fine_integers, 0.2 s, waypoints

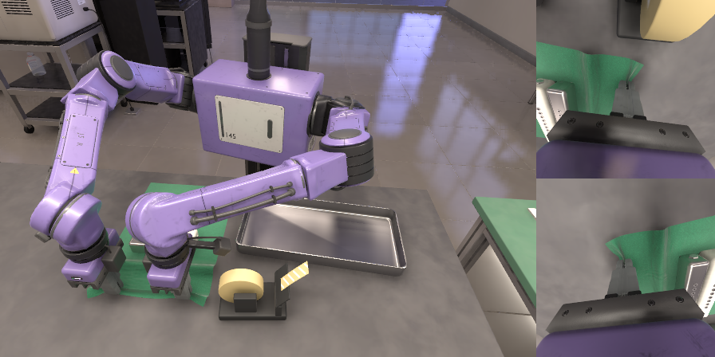R 616 -97 15, -1 0 -100, -97 -24 0, 2. L 580 39 16, 0 0 -100, 97 24 0, 2. Base. Camera 817 289 566, -72 -24 -65, -33 94 1
61615,-9665,1489,24708,-19396,-98,197,58002,3869,1623,-19307,-24747,18,198,0,0,0

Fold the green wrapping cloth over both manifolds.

57205,-10806,8085,24793,-19296,-44,0,52164,2390,8738,-19690,-25231,-1338,0,118,0,-4
